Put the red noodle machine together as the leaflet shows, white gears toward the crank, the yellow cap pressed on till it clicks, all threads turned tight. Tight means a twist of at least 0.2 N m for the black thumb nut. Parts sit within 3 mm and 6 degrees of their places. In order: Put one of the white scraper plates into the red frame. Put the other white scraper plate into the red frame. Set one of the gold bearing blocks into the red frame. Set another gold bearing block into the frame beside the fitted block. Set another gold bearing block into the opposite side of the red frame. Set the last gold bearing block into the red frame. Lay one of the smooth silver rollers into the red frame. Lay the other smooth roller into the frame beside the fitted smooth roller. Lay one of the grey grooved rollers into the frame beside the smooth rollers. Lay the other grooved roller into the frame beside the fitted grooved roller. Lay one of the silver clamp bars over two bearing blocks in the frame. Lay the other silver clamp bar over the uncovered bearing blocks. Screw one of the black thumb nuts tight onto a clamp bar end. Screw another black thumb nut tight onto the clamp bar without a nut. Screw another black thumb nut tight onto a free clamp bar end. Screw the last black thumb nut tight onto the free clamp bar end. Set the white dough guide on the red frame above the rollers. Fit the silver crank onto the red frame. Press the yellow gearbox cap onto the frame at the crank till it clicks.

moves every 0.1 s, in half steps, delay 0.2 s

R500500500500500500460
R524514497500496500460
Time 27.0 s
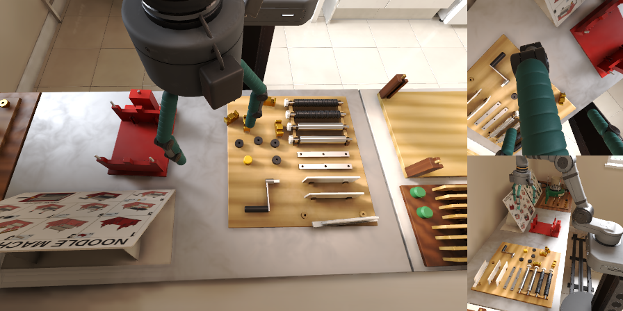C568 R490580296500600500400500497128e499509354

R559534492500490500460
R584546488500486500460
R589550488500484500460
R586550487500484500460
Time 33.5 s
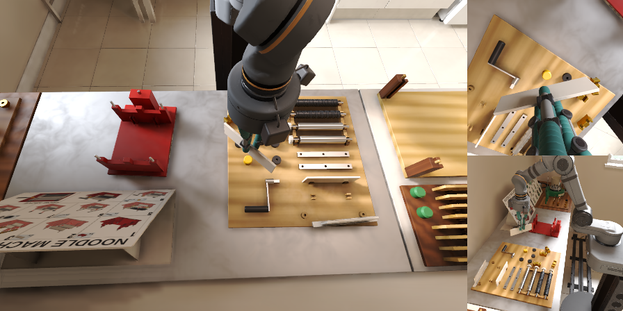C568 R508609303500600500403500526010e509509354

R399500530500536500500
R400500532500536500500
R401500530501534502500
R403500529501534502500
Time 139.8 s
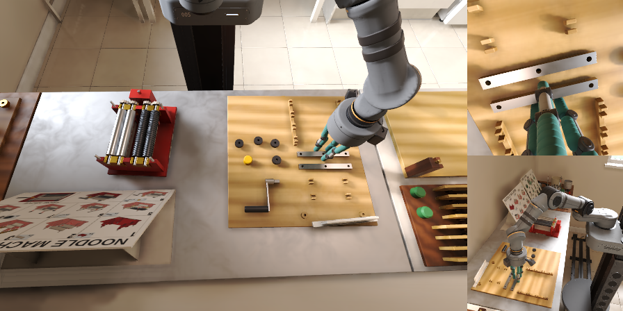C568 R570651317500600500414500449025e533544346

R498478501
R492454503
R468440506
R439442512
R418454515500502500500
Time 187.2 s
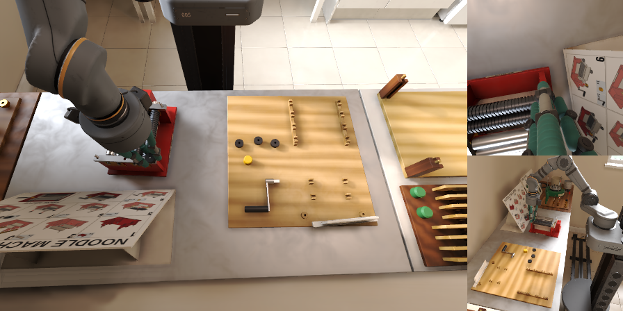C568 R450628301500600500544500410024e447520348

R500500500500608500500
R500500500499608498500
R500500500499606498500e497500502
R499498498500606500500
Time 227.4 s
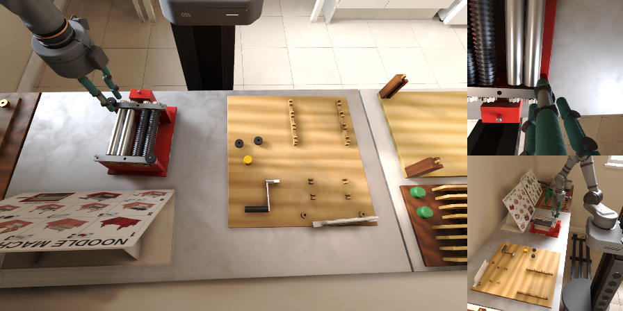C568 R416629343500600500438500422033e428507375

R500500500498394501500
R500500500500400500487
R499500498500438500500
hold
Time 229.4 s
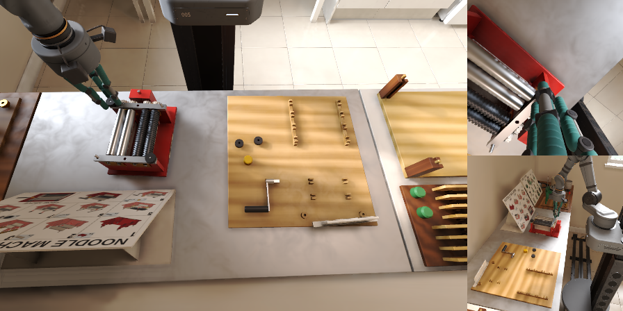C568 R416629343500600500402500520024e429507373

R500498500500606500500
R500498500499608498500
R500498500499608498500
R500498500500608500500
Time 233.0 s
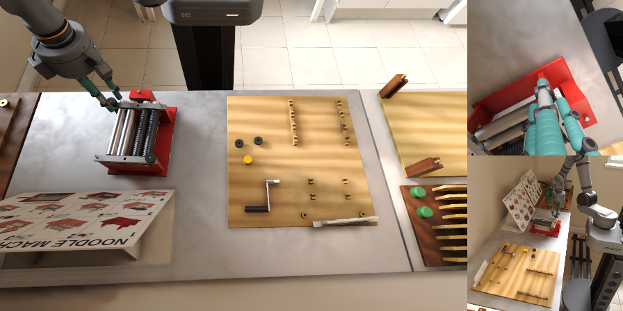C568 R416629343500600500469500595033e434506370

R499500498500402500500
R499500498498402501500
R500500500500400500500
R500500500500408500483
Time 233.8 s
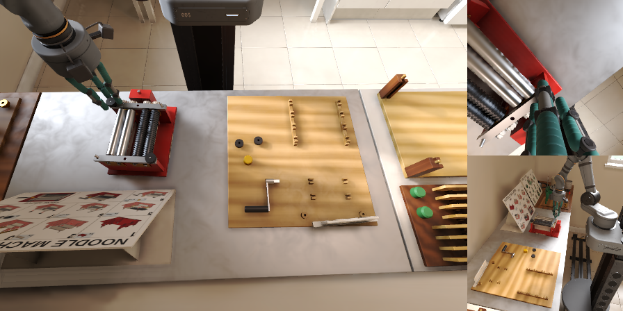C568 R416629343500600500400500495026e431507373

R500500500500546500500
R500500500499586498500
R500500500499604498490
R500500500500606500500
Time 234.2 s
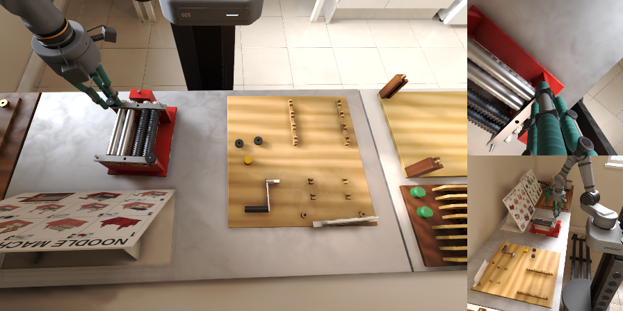C568 R416629343500600500402500519024e431506372

R500500500500604500500
R500500500500604500500
R500500500501606497500
R500500500501606497500
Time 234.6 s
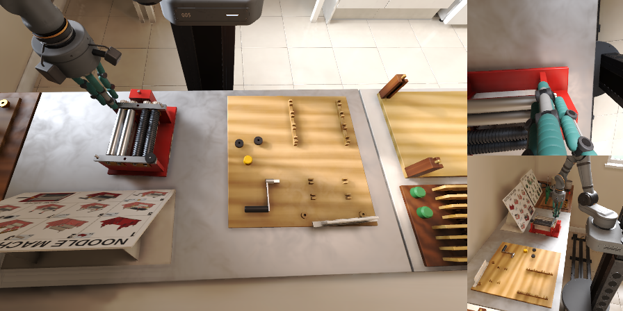C568 R416629343500600499445501584024e433506371

R500500500500606500500
R501500502500606500500
R500500500500606500500
R500500500500604500500
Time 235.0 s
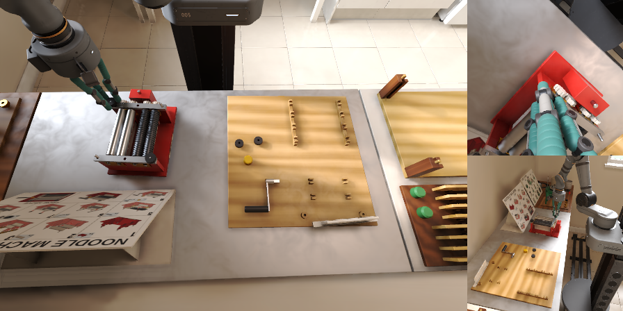C568 R416629343501600499523501597024e435506369

R500500500502604499500
R500500500502606499500
R500500500500608500500
R501500502500600500500
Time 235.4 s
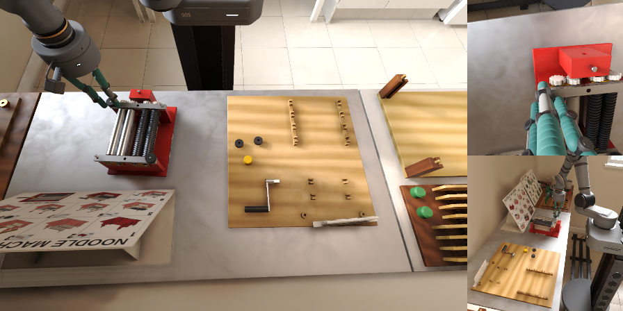C568 R416629343500600499585500552024e437506368

R501500502500564500500e499498503
hold
hold
hold
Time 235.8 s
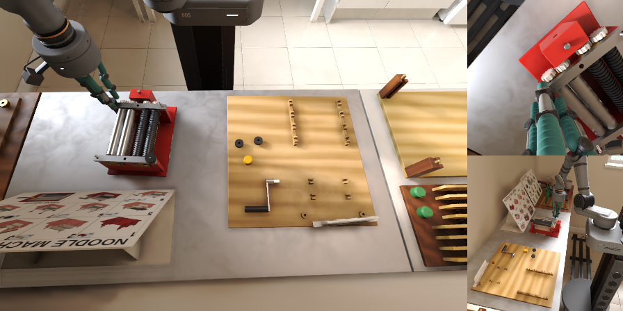C568 R416629343500600499600500499024e439507367

R500500500499538498500
R500500500499564498500
R500500500500548500500
R500500500500522500500
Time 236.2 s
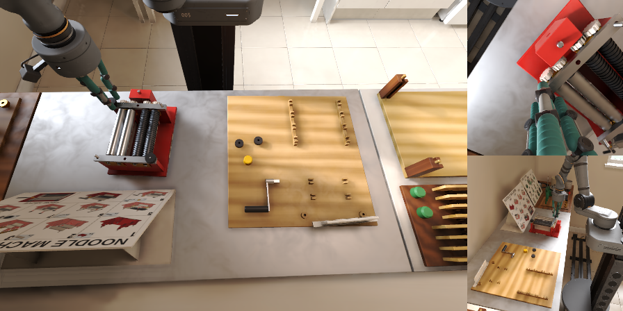C568 R416629343500600499598500482024e439507368

hold
hold
R500500500500502500510
R501500502500502500509
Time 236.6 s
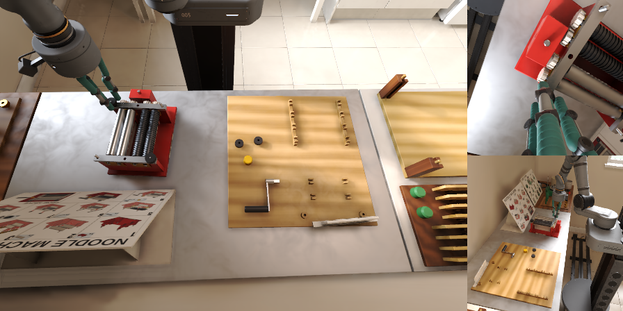C568 R416629343500600499595499468025e439507367

hold
hold
R499490498
R499474498
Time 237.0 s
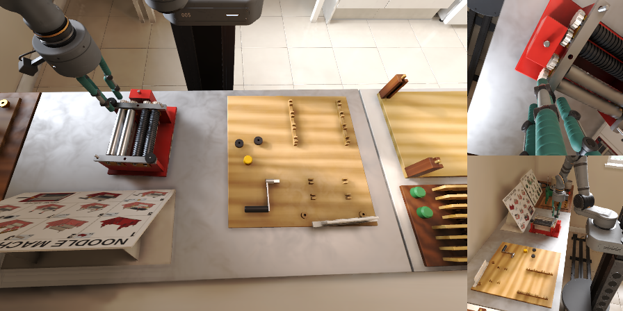C568 R416629343500600499594499466034e439507367

R500458500
R500446500
R500454500
R500478500
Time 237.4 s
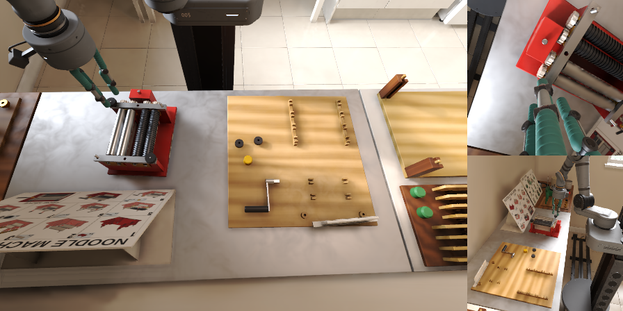C568 R416622343500600498594500466034e443505371

hold
hold
hold
B500495500
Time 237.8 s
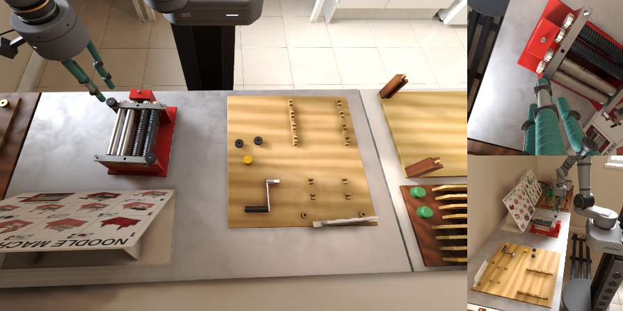C568 R416617343500600499594500467034e446503374

B500483500
B500468500
B500458500
B500458500
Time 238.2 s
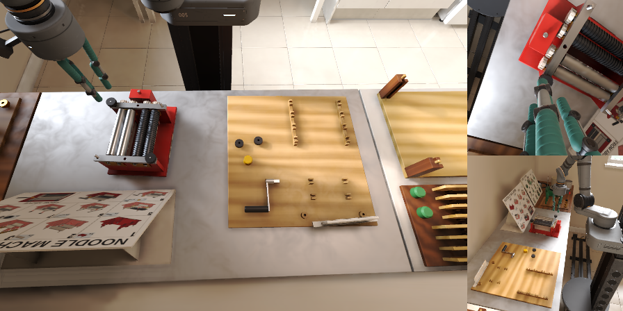C568 R413617343499600499594500467034e443503374

B500469500
B500485500
R507498500
hold
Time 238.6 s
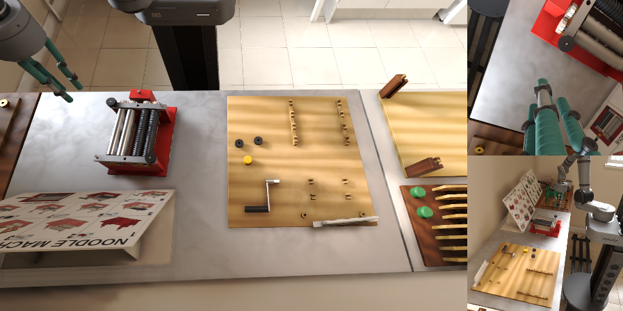C568 R395618342501600499594499466034e426503373

hold
hold
hold
hold
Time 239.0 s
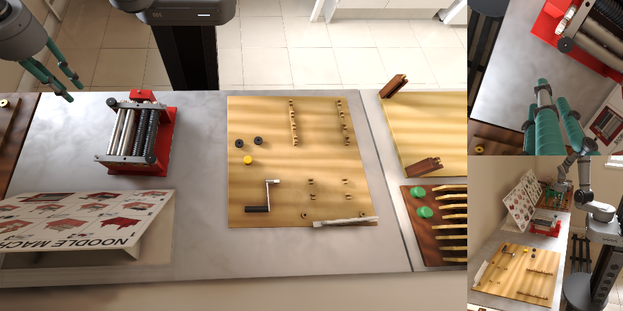C568 R396617342500600499594500467034e425503373

hold
R533504496500474500503
R565508491500450500504
R581508487501440502500
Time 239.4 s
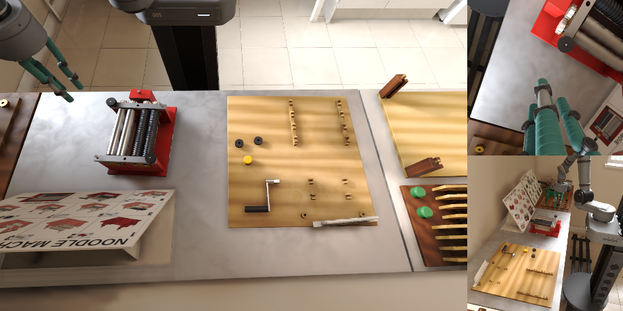C568 R397618342500600499595499469034e425503373

R581508490501440502500
R578508489500440500500
R576508490499440498500
R578508489500442500500
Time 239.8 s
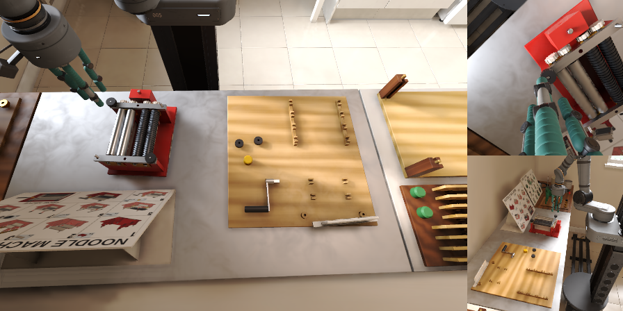C568 R414620340499600499599501514038e434502373

R578508489500442500500
R578508489502440499500
R577508488499440498500
R578510489499442498500
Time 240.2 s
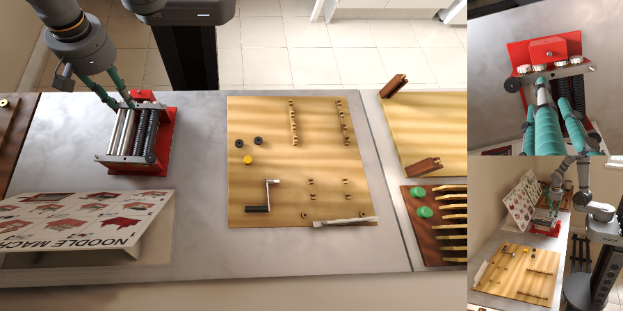C568 R431621337499600499583501556038e442502373

R578508489500442500500e544502487
R578508489502442499500e545504486
R578508489501442497500e538504486
R576508490499442498500e535504485
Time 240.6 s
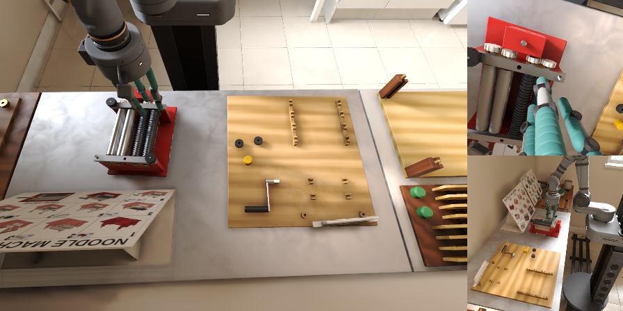C568 R448623335499600499550501587038e451502370

R575508489499440498500
R578508489500440500500
R578508489500442500500
R576508490502442499500
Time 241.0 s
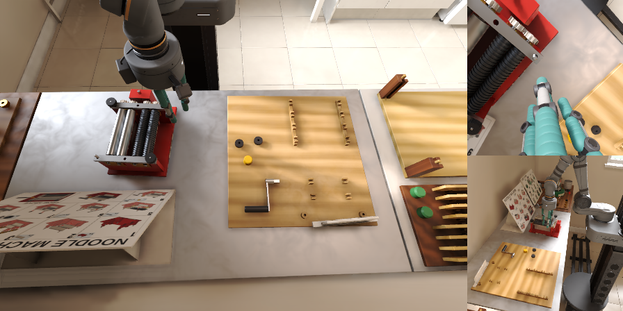C568 R465625333500600500506500600038e460503367

R576508490501442497500
R578508489499442498500
R578508489499440498500
R578510489501442497500
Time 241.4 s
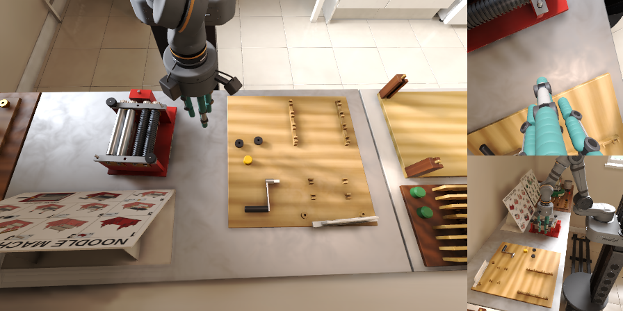C568 R482627331499600500462500592038e470505363

R578510489501442497500
R575510489499442498500
R578510489499440498500
R578510489500440500500
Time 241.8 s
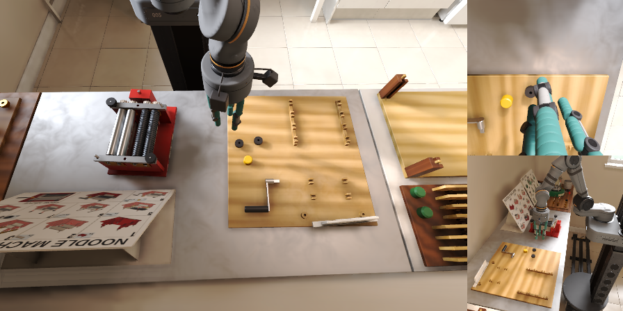C568 R500629328500600500425500566038e480508359

R575514489500442500500
R563522492499452498500
R548528494501464497500
R526526496501480497500
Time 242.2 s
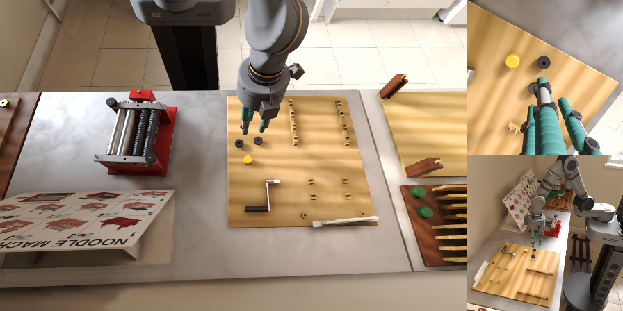C568 R516632326499600500404499527038e491513356

R508520497
R500510500
hold
hold
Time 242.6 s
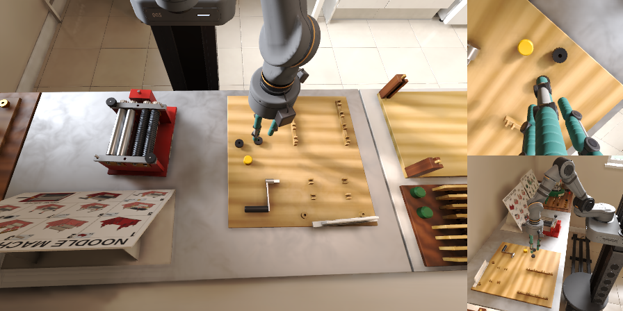C568 R521637325500600501401500515038e497518353

hold
R499524498
R498546497
R499554498
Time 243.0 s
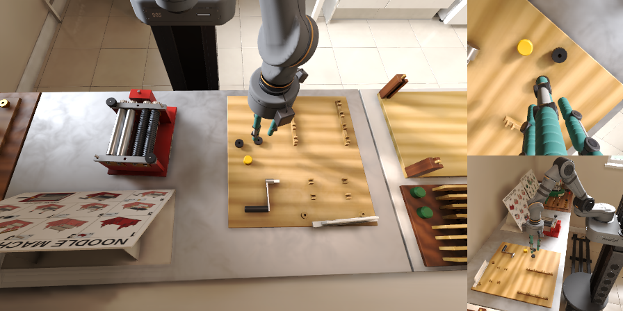C568 R521638325500600500401500515038e497518353

R500550500
R500538500
R500524500
R500512500
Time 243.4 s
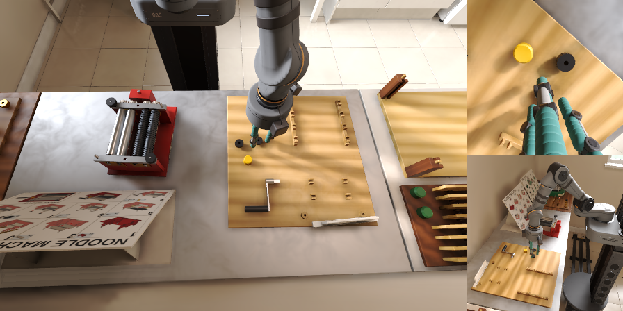C568 R521649325500600501401500515038e501524348

hold
hold
R500498500498500501482
hold
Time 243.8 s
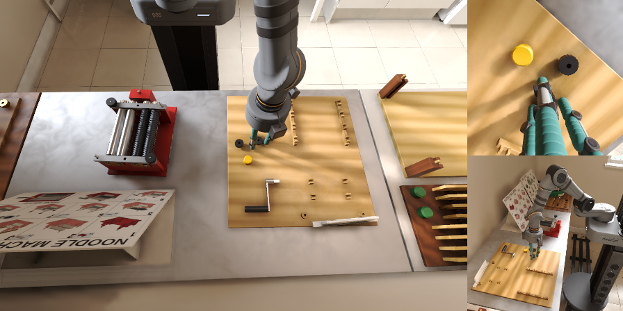C568 R521651325500600500401500515038e502526346

hold
hold
hold
hold
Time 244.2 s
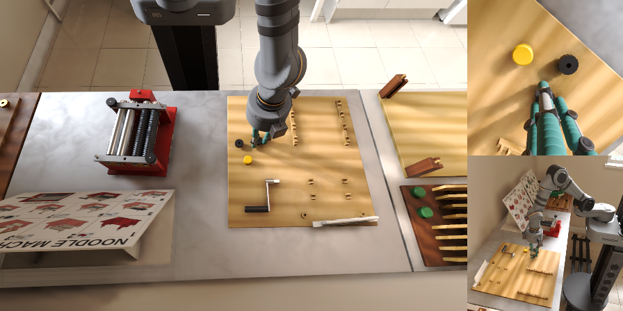C568 R521651325500600500401500515025e503526347

hold
R500500500500500500495
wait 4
R498478501
R494452499500496500500
R478436495500484500500
R460432492502472499500
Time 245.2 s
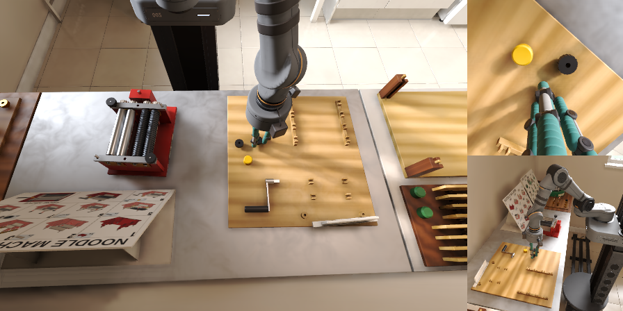C568 R521649325500600499401500515024e502525347

R442444486502460499500
R429460485501452502500
R424474484501448502500
R421480483501446502500
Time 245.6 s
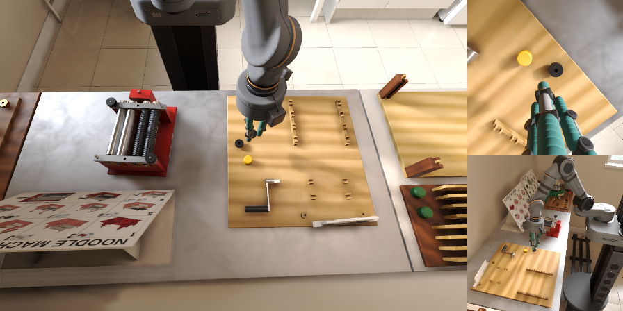C568 R513636323501600499400501495024e490516352

R420484481500444500500
R418486482500444500500
R420488484501444502500
R420488484501444502500
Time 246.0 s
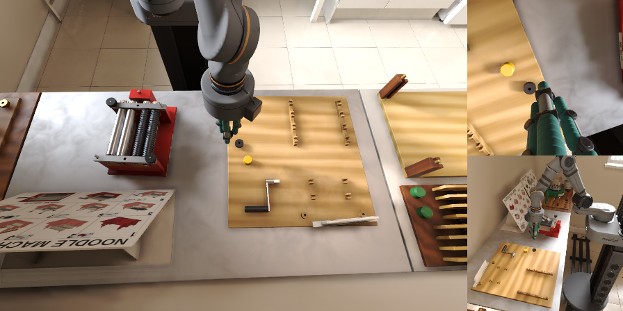C568 R496631319501600499410500456024e476512352

R418488482500444500500
R418488482500442500500
R418488482500444500500
R418488482498444501500
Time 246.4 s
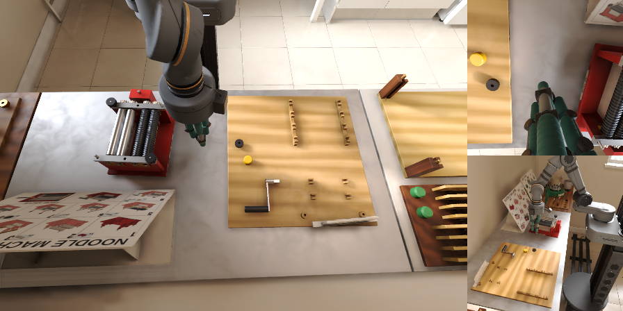C568 R478628316501600500437500422024e463510352

R418488482499442503500
R418486482501442502500
R418488482500444500500
R418488482498444501500
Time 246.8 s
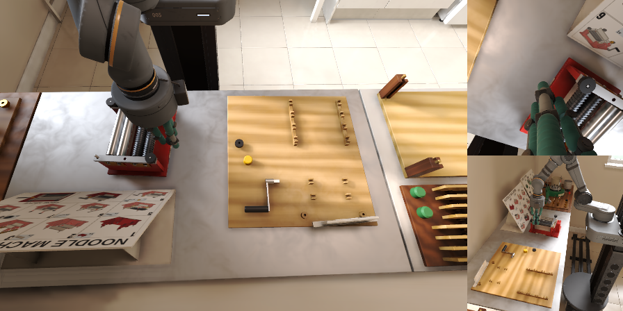C568 R460625312501600499475500403024e450510352

R420488484498444501500
R421488483498442501500
R418488482501442502500
R416488482501444502500
